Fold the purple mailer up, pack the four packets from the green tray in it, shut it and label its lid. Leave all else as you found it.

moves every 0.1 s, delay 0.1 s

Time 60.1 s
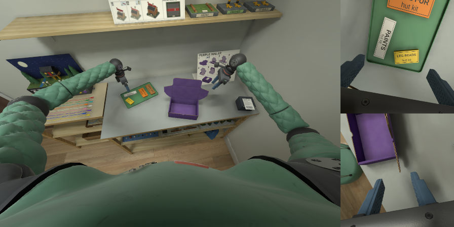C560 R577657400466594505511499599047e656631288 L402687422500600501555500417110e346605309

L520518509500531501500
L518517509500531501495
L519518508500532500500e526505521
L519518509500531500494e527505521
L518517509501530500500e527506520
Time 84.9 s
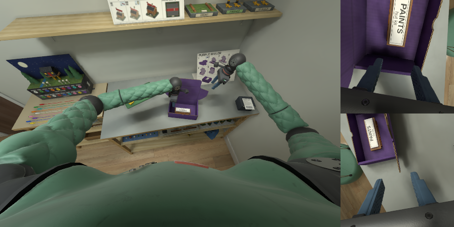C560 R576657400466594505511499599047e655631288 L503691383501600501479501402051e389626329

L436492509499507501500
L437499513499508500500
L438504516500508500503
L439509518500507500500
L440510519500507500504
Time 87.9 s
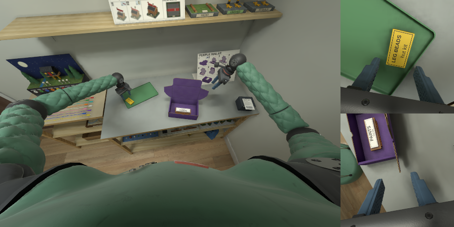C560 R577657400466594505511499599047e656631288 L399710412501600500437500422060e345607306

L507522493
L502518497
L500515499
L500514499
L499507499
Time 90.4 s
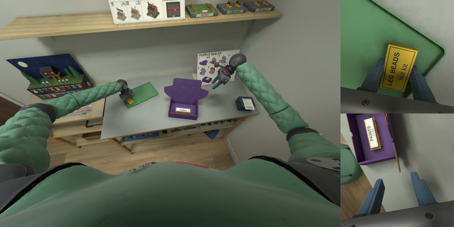C560 R577657400466594505511499599047e656631288 L402723410500600500438500422044e349614306

L528467489500497500500e500491506
L548473483500493500500e507499509
L561476479500492500500e514506511
L562477479500492500500e517508513
L561478479500492500500e519508514
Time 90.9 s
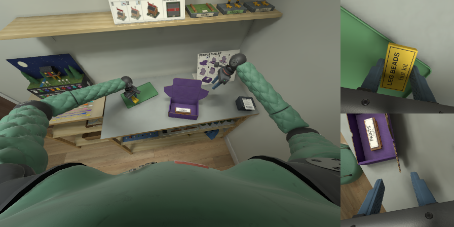C560 R577657400466594505511499599047e656631288 L419709404500600500444500417044e348611308

L562478478500492499500e522510516
L560478479500492499500e524510517
L559478479500492500500e527511518
L561478478500492500500e530511519
L561478478500492500500e532512520
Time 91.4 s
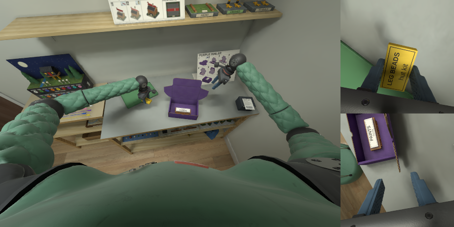C560 R577657400466594505511499599047e656631288 L451698394499600501457500410044e356615314

L560479479500492500500e535512520
L561481479499492499500e539514520
L562486482499492499500e544514521
L563494485500492500500
L563503491500492500500
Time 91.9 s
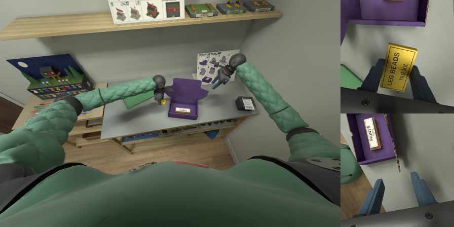C560 R577657400466594505511499599047e656631288 L483689384500600500470500404044e373621323

L561511496500492500500
L560516499500492499500
L558518499500493499500
L551523499500494500500
L541528499501495500500
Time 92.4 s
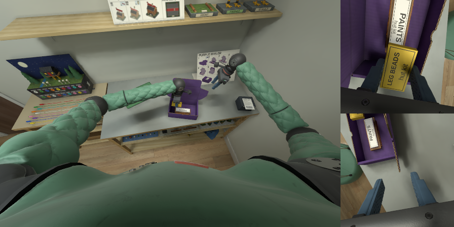C560 R576657400466594505511499599047e655631288 L515695382500600499484499401044e400630330

L522533499
L507535499
L497528500
L498517499500500500514e508503499
L499507499
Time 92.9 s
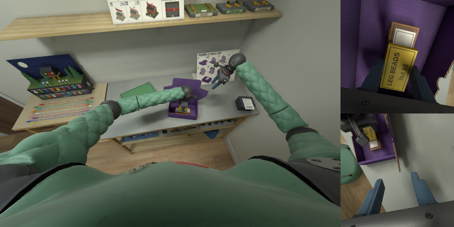C560 R576657400466594505511499599047e654631288 L526711383500600500489500401044e413638329

hold
L499499499
hold
hold
hold
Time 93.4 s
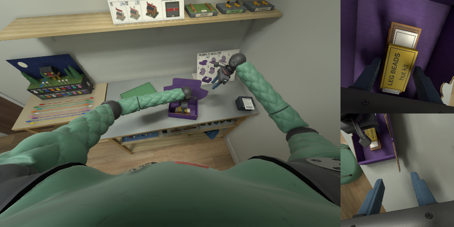C560 R576657400466594505511499599047e655631288 L526714383499600500489499401058e413637329

hold
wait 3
L498478497
L497457496501500499500
L491447497500500497500
L481452499499500495497
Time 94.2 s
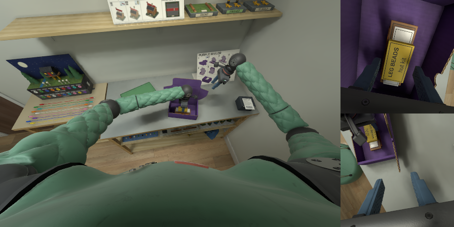C560 R576657400466594505511499599047e655631288 L526705382500600500489500401058e411635330

L466460502499500491500
L455469504498500487495
L448473506497499484500
R499498499 L449473506498500484497e445491478
L448472506498500484500
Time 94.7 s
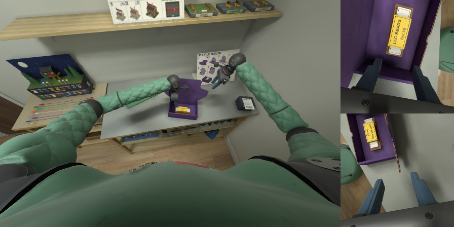C560 R576657400466594505511499599047e655631288 L509686383518598498489500401053e387631324

L449472506498500485500
R500498499 L449472506497500485500
L450471507498500484496
R499498500499500500500 L453473513498500484500
L460475521498500485500
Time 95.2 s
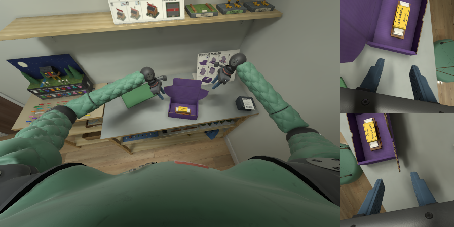C560 R577657400466594505511499599047e656631288 L483672387544590495489500401046e361625309

L476480533498500487500
L495488540499500491500
L505492545499500493500
L507493543499500495500
L505495526500500497500
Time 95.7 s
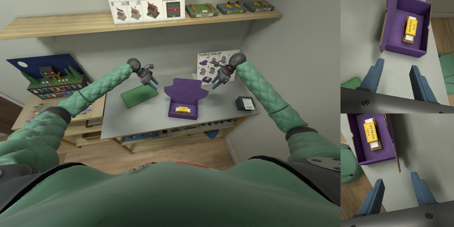C560 R577657401466594504511500599047e656631289 L473664405562578493489499401046e360624310

L501496509
hold
hold
hold
hold
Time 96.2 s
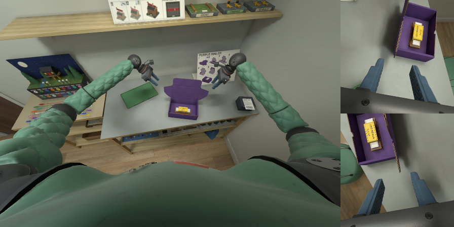C560 R577657400466594504511500599047e656631289 L474662412564577493489500401046e364624313

L500500500
R499499500 L500500500
L500499499
hold
hold
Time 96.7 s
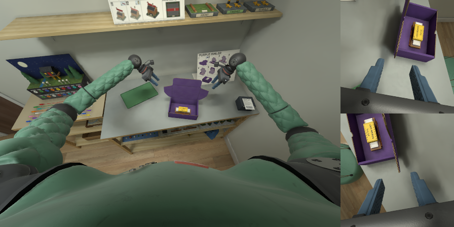C561 R577657400465594504511500599047e655631289 L474663412564577493489500401046e364624313

hold
R493515499500500499497 L508509497
R488531501500500499494 L517519497500500499493
R485539501 L520522496e519510507
R487533501500500500492 L515516498500500500489
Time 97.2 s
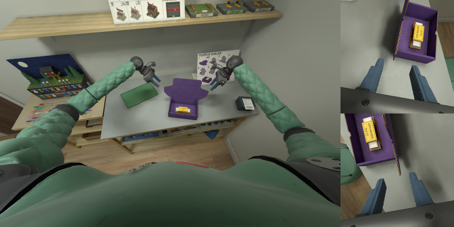C560 R575664401466594503511500599041e654633289 L478667411564577492489500401044e367627314

R488529499 L512514497
R490523499500500500483 L511513496500500500484
R494513499 L507507497
hold
hold
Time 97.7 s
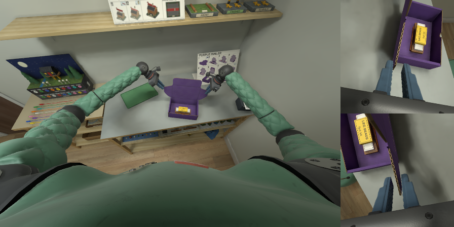C560 R569678401466594503511501599016e649638288 L485675410564576492489499401017e371629314

R499498499501500499484 L498499499500500500483
hold
R499498499500500500500
hold
hold
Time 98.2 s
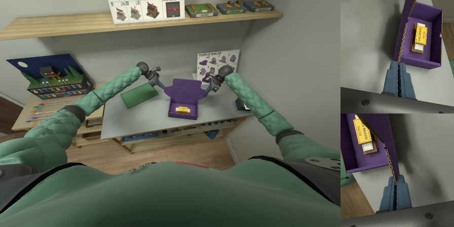C560 R569678401466594503511500599002e649639288 L485675410564576492489499401002e371630315

hold
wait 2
R499498498500502500500 L499498498501498500500
R498498494500511500500 L499498493501489500500
R497498490501520500500 L499499486501480500500
R496498488501524500500 L500499482501476500500
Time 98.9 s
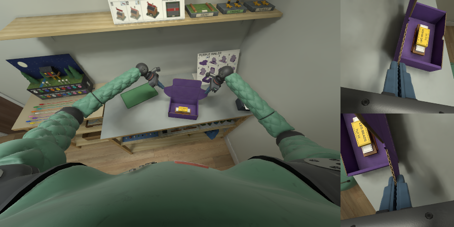C561 R569678400467594507521500598002e649639286 L484675409564577499499500400002e369630312

R495498487501526500500e492515486 L501499481500474500500
R494499489500526500500e488517487 L503499483500474499500
R493500490500526500500 L505500484501475499500
R492500492500527500500 L507500485501474499500
R491500492501526500500 L508500485500474499500
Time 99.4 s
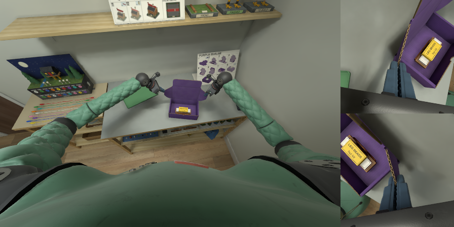C560 R567678395474594522563499578002e648646277 L486675401557577529544501410002e362635300

R491499492501525500500 L510500486501475499500
R490499492501525501500 L512500486501474499500
R489499493501525501500 L512500487501474499500
R488500494501525501500 L513500488501474499500
R487500495501526501500 L514500490501474499500
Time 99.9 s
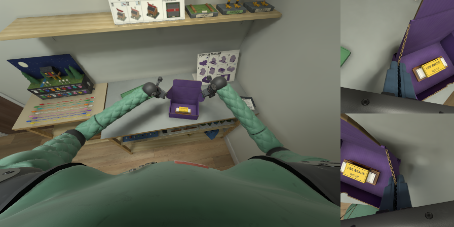C560 R563678392487594532591499542002e640654272 L491675395539576553579501439002e369649290

R487499496501525501500 L514500491501474499500
R487499498501526500500 L515500492501474499500
R487499498501526501500 L515500493500474499500
R487499499500525501500 L515500495500475499500
R488500499502524501500 L515501495502476499500e550520497
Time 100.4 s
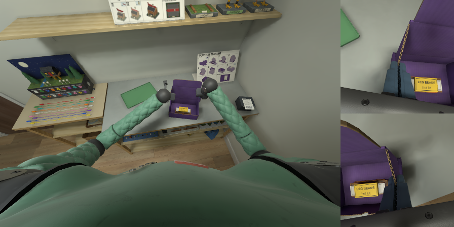C560 R558678390502593537600500496002e625665270 L498675391513575565598500481002e391665282

R491503494507515500500 L509505491507484499500e526514489
R494506487513506499500 L502509486513493498500
R495508483516500498500 L497512483516499498500
R496509484517499497500 L497514482517501498500
R497510486517499497500 L497515484517501498500
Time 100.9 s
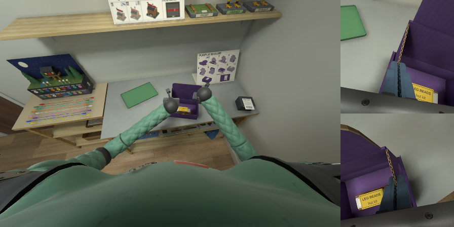C560 R554681386510585552598502478002e619670261 L501679386502561580600498500002e400673272

R498512487517499497500 L497517486517502498500
R499512488518499497500 L497517488518502499500e490504474
R499513488517498497500 L497518489518502499500e492503475
R499513489516498497500 L497518490517501499500e497504476
R499514490516499497500 L497519490516501498500e500504477
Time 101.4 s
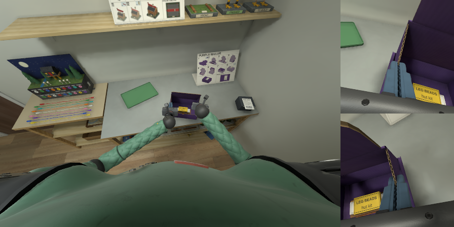C560 R554688381512563577598504482002e623671241 L500688380505532595600496496002e394675257

R499514491517499497500 L497519491516502499500e502504480
R498514491516499497500 L497519491516502499500e503504484
R498508494510499498500 L498512494510501499500
hold
L500500500500500500500
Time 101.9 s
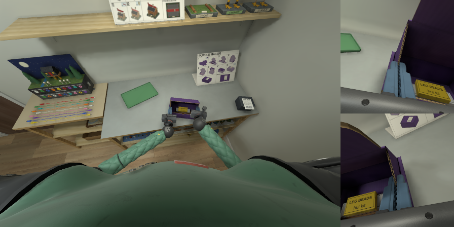C560 R554694378512542590599503485002e620672226 L499696377508509599600496492002e395677248

hold
hold
R499498498 L499499499500500500500
R499498497
R498497497
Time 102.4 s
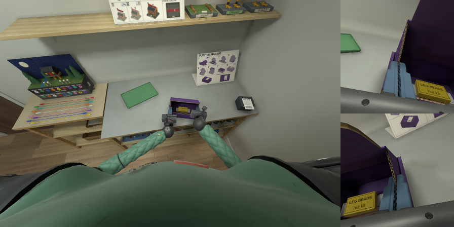C560 R554694378512543590599503485002e620672225 L499696377508508599600496493002e395677248

hold
hold
hold
R499499499500500500515
hold
hold
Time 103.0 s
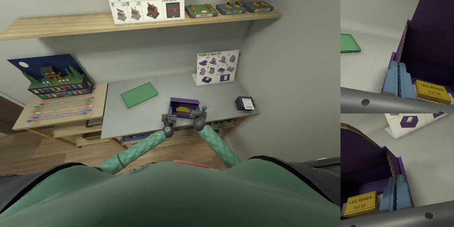C560 R554694377513543589599503484007e619672225 L499696377508508599600496493002e395677248

hold
R499498499500500500516
hold
hold
hold
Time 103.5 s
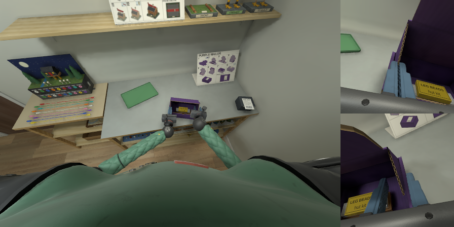C560 R554693377513543589599503484033e619672225 L499696377508508599600497492002e395677248

R498495490
R495486472
R498477460498497498505e520487478
R507471462495490493500e548472492
R519470471491484488513e564462505
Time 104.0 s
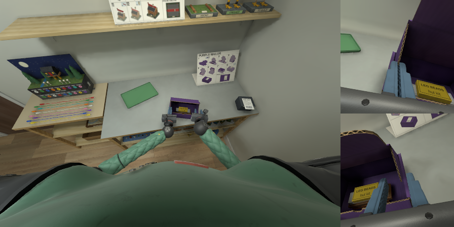C560 R554687366511545589599501487038e623670218 L499696377508508599600497492002e395677248

R528469478487480483500e565457507
R525469485486477481504e561456518
R514469493486476481500e561452540
R501471501485476481500e547461555
R490471509484476480500e518485557
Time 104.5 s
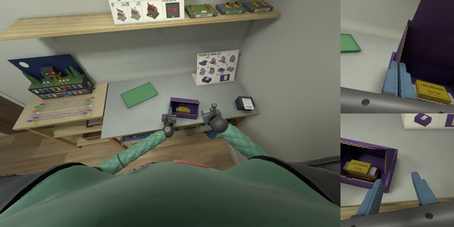C560 R563673358495562578592473527050e653648226 L499696378508508599600497493002e394677248

R480472513484476481500e490510552
R476473515485476481500e473524551
R476473515486476481500e465527554
R478477514486478482500e471517560
R477481514487480484507e479503567
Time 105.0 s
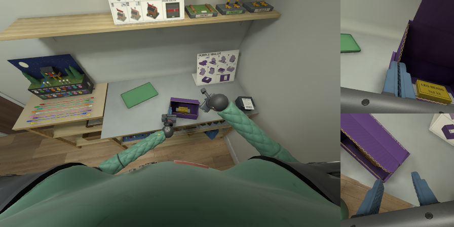C560 R553660364492583555558459570050e650651252 L499696377508508599600497492002e394677247

R472487519489483486500e477499569
R463493524491485488516e467503569
R458499527492487490500e460504563
R457503527493488491510e458502557
R456504527493488491500
